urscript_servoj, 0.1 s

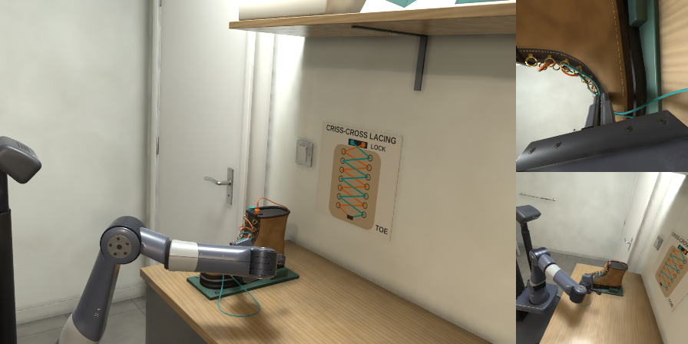R joints 33 27 65 69 107 -24, 510 -55 99, 23 92 -33, 18 -37 -91, 2. Torso joints 172. Base. Camera -205 -1167 642, 56 80 -21, 83 -56 6
servoj([0.5761, 0.4792, 1.1268, 1.2080, 1.8739, -0.4154])
rq_move(250)
set_torso([0.172])
set_base([0.000, 0.000, 0.0000])

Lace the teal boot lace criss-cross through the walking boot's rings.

servoj([0.5695, 0.4960, 0.9953, 1.0967, 1.9260, -0.4614])
rq_move(254)
set_base([0.000, 0.000, -0.0002])
